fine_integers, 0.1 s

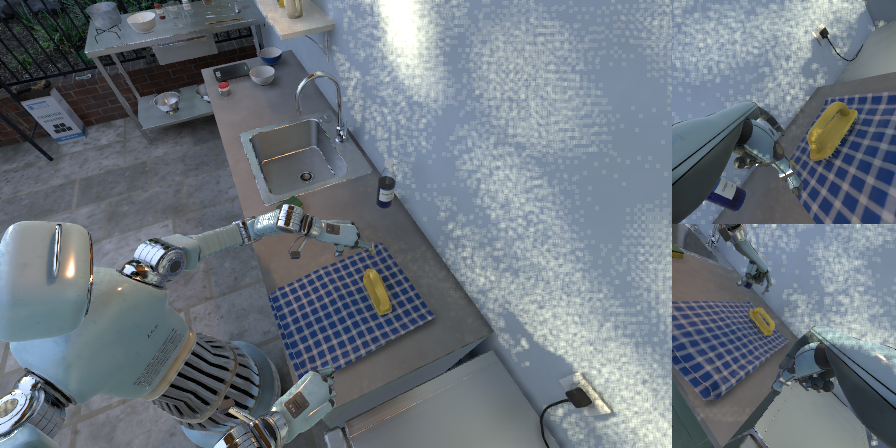R 537 85 1088, 1 0 -100, 42 91 1, 9, tips 17 65 127, 17 112 127, 6 69 82, -9 63 72, -21 61 62. L 480 484 1049, 9 10 -99, -94 -33 -12, 55, tips 16 -34 127, 16 -143 128, 7 -69 82, -9 -63 71, -21 -60 63. Camera 647 8 1885, -25 54 -80, 92 38 -3
53656,8517,108763,6672,30653,65,925,1731,6495,12678,1659,11225,12726,589,6913,8162,-940,6276,7207,-2058,6089,6244,47972,48370,104920,-24622,17293,-299,5523,1630,-3422,12661,1584,-14314,12768,679,-6876,8150,-927,-6275,7097,-2061,-6022,6275

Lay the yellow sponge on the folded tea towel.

53680,8494,108763,6686,30638,50,923,1720,6491,12676,1650,11167,12718,647,6906,8159,-913,6339,7134,-2041,6085,6293,43461,50684,104540,-23779,18464,-120,5550,1608,-3466,12688,1580,-14378,12779,673,-6845,8127,-949,-6279,7071,-1978,-6036,6267
